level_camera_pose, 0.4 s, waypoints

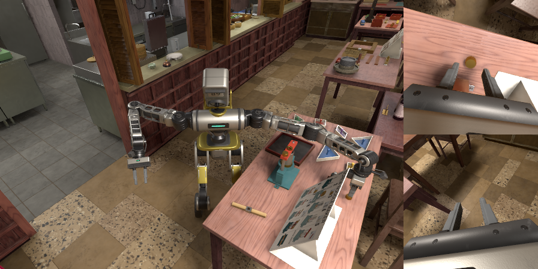R -363 895 817, 11 64 -76, -99 0 -14, 38. L 677 950 758, 0 100 0, -59 0 -81, 50. Base. Camera 1009, -4 60 80, 100 6 0
R409724454511564424401500486038 L669738439500600500441500419050 B500500500

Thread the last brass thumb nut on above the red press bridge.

L669748439
